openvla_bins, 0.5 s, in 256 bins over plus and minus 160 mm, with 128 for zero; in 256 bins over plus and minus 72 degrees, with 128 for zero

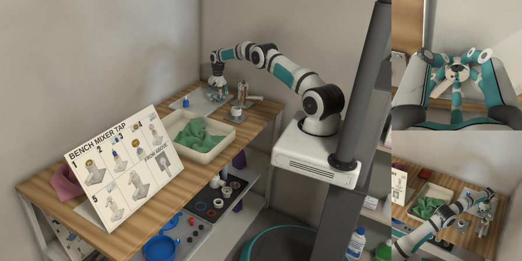R 121 -189 1918, 0 83 56, -30 -53 79, 37, tips 0 -25 146, 25 -8 146, 16 23 146, -16 22 146, -24 -8 145. Base. Camera 871, -1 -85 -53

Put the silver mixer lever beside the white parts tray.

128 127 127 128 128 128 66 128 108 139 154 119 145 144 152 146 111 151 146 102 120 145 128 128 128
